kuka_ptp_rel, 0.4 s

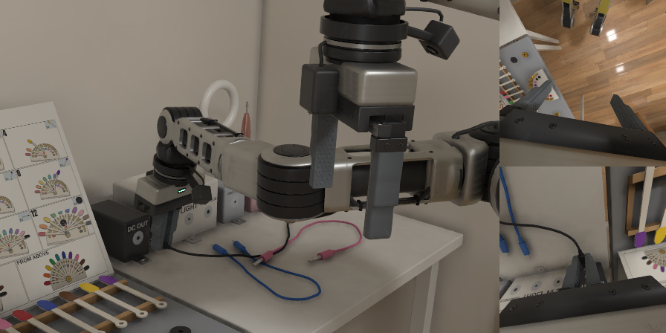R joints 88 -6 89 82 -84 -80 -21, 456 -522 50, 11 -16 -98, 83 56 0, 11. L joints 143 17 -112 79 -40 98 -124, 399 62 338, 0 0 -100, 0 100 0, 110. Torso joints 290. Base. Camera 658 614 555, -28 -91 -31, -96 28 5

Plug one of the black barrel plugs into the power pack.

R: PTP_REL {A1 -0.37, A2 2.62, A3 -0.17, A4 -5.22, A5 -0.06, A6 0.21, A7 2.64}
R: GRIP(0.2)
